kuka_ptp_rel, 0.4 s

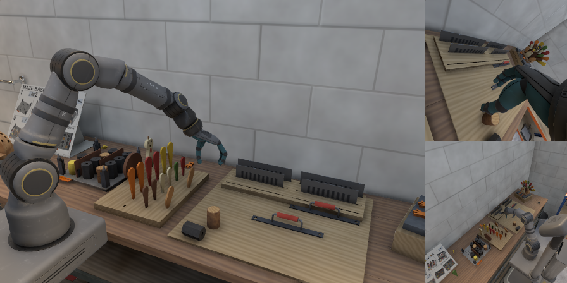R joints 23 24 0 99 -42 36 72, 502 -249 181, 0 1 -100, 43 -90 -1, 52, tips 12 7 105, 18 72 105, 4 72 105. Torso joints 583. Base. Camera -413 -676 657, 84 38 -38, 42 -91 1

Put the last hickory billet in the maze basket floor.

PTP_REL {A1 -0.77, A2 -0.15, A3 -7.91, A4 8.09, A5 -4.97, A6 -2.44, A7 14.34}
GRIP(52.5)
